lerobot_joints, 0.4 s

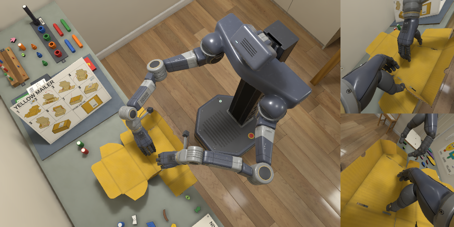R joints 17 85 -66 45 101 -83 -59, 617 -63 931, 0 0 -100, 8 100 0, 89, tips 15 -6 124, 21 102 125, 6 93 126, -12 103 121, -28 101 104. L joints 35 94 -74 81 88 -67 16, 582 78 994, -5 -12 -99, -84 54 -3, 49, tips 15 -15 124, 21 -79 125, 4 -79 125, -12 -79 122, -27 -81 110. Torso joints 480. Base. Camera 680 345 2372, -16 -30 -94, -80 59 -5
{"right_j1.pos": 17.0, "right_j2.pos": 85.1, "right_j3.pos": -66.3, "right_j4.pos": 44.5, "right_j5.pos": 101.4, "right_j6.pos": -83.5, "right_j7.pos": -59.4, "right_grip.pos": 93, "right_thumb_x.pos": 15.4, "right_thumb_y.pos": -6.4, "right_thumb_z.pos": 123.9, "right_index_x.pos": 20.9, "right_index_y.pos": 102.4, "right_index_z.pos": 125.0, "right_middle_x.pos": 5.6, "right_middle_y.pos": 92.8, "right_middle_z.pos": 125.7, "right_ring_x.pos": -12.1, "right_ring_y.pos": 103.4, "right_ring_z.pos": 121.4, "right_little_x.pos": -28.0, "right_little_y.pos": 100.9, "right_little_z.pos": 104.2, "left_j1.pos": 35.1, "left_j2.pos": 93.6, "left_j3.pos": -74.4, "left_j4.pos": 80.6, "left_j5.pos": 87.9, "left_j6.pos": -66.8, "left_j7.pos": 16.1, "left_grip.pos": 51, "left_thumb_x.pos": 15.0, "left_thumb_y.pos": -14.9, "left_thumb_z.pos": 124.2, "left_index_x.pos": 21.1, "left_index_y.pos": -78.7, "left_index_z.pos": 125.4, "left_middle_x.pos": 4.0, "left_middle_y.pos": -78.8, "left_middle_z.pos": 125.2, "left_ring_x.pos": -12.2, "left_ring_y.pos": -79.3, "left_ring_z.pos": 121.7, "left_little_x.pos": -27.3, "left_little_y.pos": -80.9, "left_little_z.pos": 109.7, "t1.pos": 480.4, "forward.pos": 0.0, "left.pos": 0.0, "turn_left.pos": 0.0}

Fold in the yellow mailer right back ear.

{"right_j1.pos": 20.6, "right_j2.pos": 89.6, "right_j3.pos": -63.9, "right_j4.pos": 47.0, "right_j5.pos": 101.1, "right_j6.pos": -84.5, "right_j7.pos": -49.5, "right_grip.pos": 91, "right_thumb_x.pos": 15.4, "right_thumb_y.pos": -2.7, "right_thumb_z.pos": 124.9, "right_index_x.pos": 20.8, "right_index_y.pos": 97.9, "right_index_z.pos": 125.4, "right_middle_x.pos": 3.9, "right_middle_y.pos": 97.2, "right_middle_z.pos": 124.8, "right_ring_x.pos": -12.1, "right_ring_y.pos": 98.0, "right_ring_z.pos": 121.4, "right_little_x.pos": -28.0, "right_little_y.pos": 99.0, "right_little_z.pos": 105.3, "left_j1.pos": 29.8, "left_j2.pos": 93.0, "left_j3.pos": -72.8, "left_j4.pos": 73.4, "left_j5.pos": 91.7, "left_j6.pos": -69.3, "left_j7.pos": 0.5, "left_grip.pos": 63, "left_thumb_x.pos": 14.9, "left_thumb_y.pos": -8.3, "left_thumb_z.pos": 124.3, "left_index_x.pos": 21.1, "left_index_y.pos": -85.1, "left_index_z.pos": 125.4, "left_middle_x.pos": 4.0, "left_middle_y.pos": -85.4, "left_middle_z.pos": 125.2, "left_ring_x.pos": -12.3, "left_ring_y.pos": -86.1, "left_ring_z.pos": 121.7, "left_little_x.pos": -27.3, "left_little_y.pos": -86.6, "left_little_z.pos": 108.7, "t1.pos": 479.6, "forward.pos": -0.1, "left.pos": 0.0, "turn_left.pos": 0.0}
